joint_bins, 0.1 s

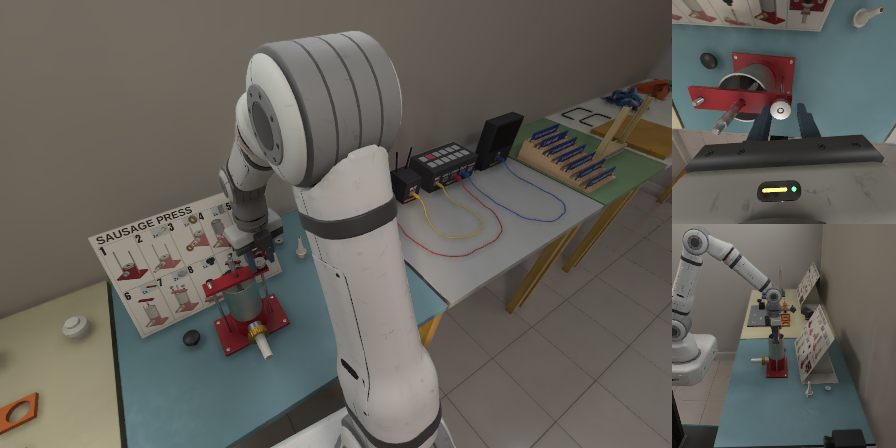R joints -7 17 117 1 46 -8, 501 60 224, 0 1 -100, 26 -97 -1, 36. Torso joints 537. Base. Camera -3 114 775, 67 -32 -67, -44 -90 0

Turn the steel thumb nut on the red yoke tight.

124 127 128 128 128 133 83 128 128 128 128
